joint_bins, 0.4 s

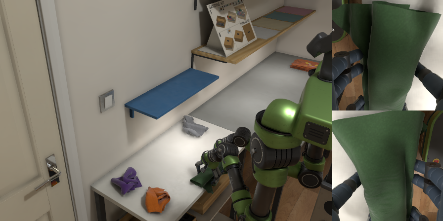R joints -17 -12 127 -7 -67 -165, 454 -114 10, 13 10 -99, -99 -5 -14, 65, tips 0 -41 145, 12 41 147, -12 41 146. L joints -39 -3 118 -28 -76 -138, 448 -11 11, 14 -8 -99, 99 7 13, 65, tips 0 40 145, 12 -42 147, -12 -42 146. Torso joints 545. Camera -189 1071 1093, 55 -67 -50, -76 -64 1

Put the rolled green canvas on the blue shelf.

126 125 130 125 131 129 139 128 123 128 128 132 128 128 132 128 126 126 129 125 130 130 140 128 129 128 128 127 128 128 127 128 128
